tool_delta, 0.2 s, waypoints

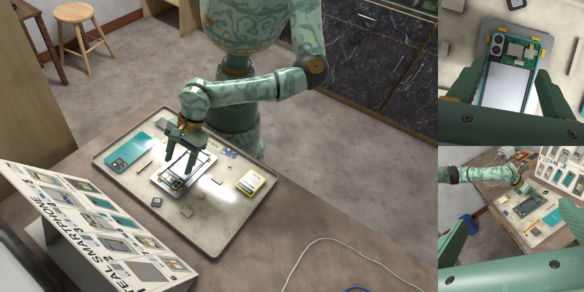R -261 312 959, 45 29 -84, -89 10 -44, 110. L -72 680 501, -24 92 -33, -81 0 59, 62. Camera 748, 5 77 64, 100 -6 0

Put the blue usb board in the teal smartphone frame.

R500499500500500500500 L458479477502501495500
